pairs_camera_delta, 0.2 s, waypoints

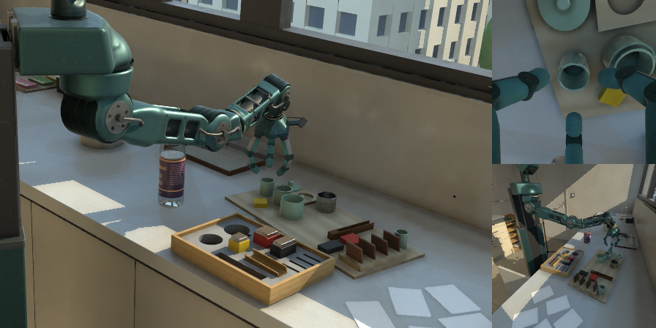R 60 8 2018, -7 94 35, -9 34 -94, 54, tips 0 -35 152, 30 18 152, -31 18 152. Base. Camera 1663, 7 -94 -35

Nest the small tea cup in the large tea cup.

position x=-2 y=+23 z=+9 rotation rx=+0.1 ry=+0.0 rz=+0.0 grip=-8 thumb thumb_x=+0 thumb_y=+3 thumb_z=+0 index index_x=-2 index_y=-1 index_z=+0 middle middle_x=+2 middle_y=-1 middle_z=+0
